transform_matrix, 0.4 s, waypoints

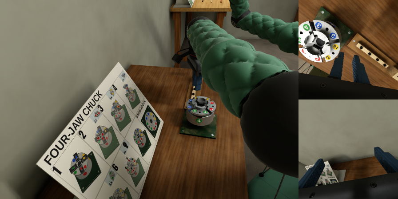R 552 -457 1307, 94 16 -30, 4 -93 -37, 110. L 576 -123 957, -1 1 -100, 16 -99 -1, 20. Camera 712 542 1416, 6 -79 -61, -100 -2 -8
right matrix: 0.334 0.042 0.942 0.552 -0.335 -0.928 0.160 -0.457 0.881 -0.369 -0.296 1.307; gripper: 0.110
left matrix: 0.988 0.156 -0.006 0.576 0.156 -0.988 0.009 -0.123 -0.004 -0.010 -1.000 0.957; gripper: 0.020

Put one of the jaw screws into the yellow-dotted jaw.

right matrix: 0.332 0.043 0.942 0.551 -0.333 -0.929 0.160 -0.456 0.882 -0.367 -0.294 1.308
left matrix: 0.889 0.458 0.002 0.575 0.458 -0.889 0.002 -0.170 0.003 -0.001 -1.000 0.903
